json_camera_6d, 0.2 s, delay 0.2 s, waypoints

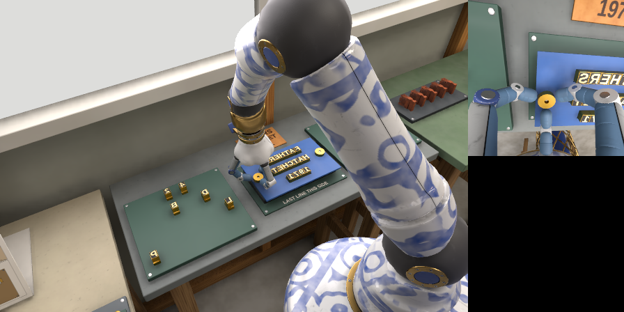R 61 57 853, 15 69 71, 99 -12 -9, 30, tips 0 -23 132, 20 12 133, -19 11 132. Base. Camera 665, -6 -72 -69
{"arm": {"position": [0.061, 0.057, 0.853], "rotation": [-0.028, -0.717, 0.696, 0.989, -0.123, -0.087], "gripper": 0.030, "thumb": [0.000, -0.023, 0.132], "index": [0.020, 0.012, 0.133], "middle": [-0.019, 0.011, 0.132]}, "base": [0.000, 0.000, 0.000]}

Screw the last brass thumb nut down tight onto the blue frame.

{"arm": {"position": [0.062, 0.057, 0.853], "rotation": [-0.803, -0.339, 0.491, 0.579, -0.643, 0.502], "gripper": 0.030, "thumb": [0.000, -0.022, 0.131], "index": [0.020, 0.012, 0.132], "middle": [-0.020, 0.012, 0.132]}, "base": [0.000, 0.000, 0.000]}
